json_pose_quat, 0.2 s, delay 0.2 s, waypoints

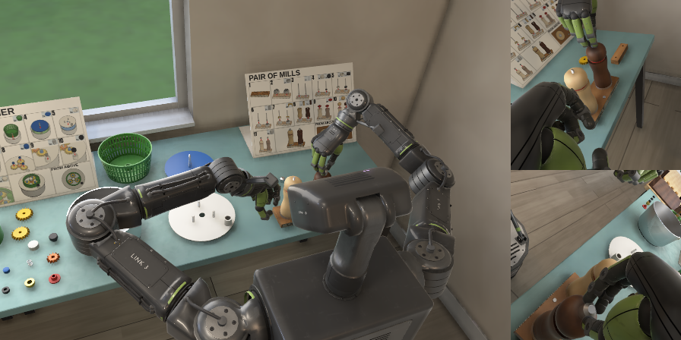R 513 -254 184, 0 0 -100, -26 97 0, 9, tips 14 35 124, 24 61 126, 6 57 124, -10 41 60, -21 40 54. L 371 -25 217, -28 -28 -92, -71 70 0, 13, tips 18 -27 107, 17 -67 108, 6 -44 74, -10 -40 66, -22 -39 59. Base. Camera -336 341 1079, 68 -29 -67, -34 -94 6
{"right": {"position": [0.513, -0.254, 0.184], "rotation": [0.002, 0.131, -0.991, 0.001], "gripper": 0.009, "thumb": [0.014, 0.035, 0.124], "index": [0.024, 0.061, 0.126], "middle": [0.006, 0.057, 0.124], "ring": [-0.010, 0.041, 0.060], "little": [-0.021, 0.040, 0.054]}, "left": {"position": [0.371, -0.025, 0.217], "rotation": [0.185, 0.380, -0.903, 0.075], "gripper": 0.013, "thumb": [0.018, -0.027, 0.107], "index": [0.017, -0.067, 0.108], "middle": [0.006, -0.044, 0.074], "ring": [-0.010, -0.040, 0.066], "little": [-0.022, -0.039, 0.059]}, "base": [0.000, 0.000, 0.000]}

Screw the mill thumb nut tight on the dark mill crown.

{"right": {"position": [0.513, -0.254, 0.179], "rotation": [0.001, 0.033, -0.999, 0.004], "gripper": 0.000, "thumb": [0.017, 0.047, 0.120], "index": [0.023, 0.053, 0.123], "middle": [0.006, 0.055, 0.123], "ring": [-0.010, 0.042, 0.057], "little": [-0.021, 0.041, 0.051]}, "left": {"position": [0.370, -0.026, 0.218], "rotation": [0.184, 0.382, -0.903, 0.075], "thumb": [0.017, -0.027, 0.106], "ring": [-0.010, -0.041, 0.065], "little": [-0.021, -0.039, 0.059]}}
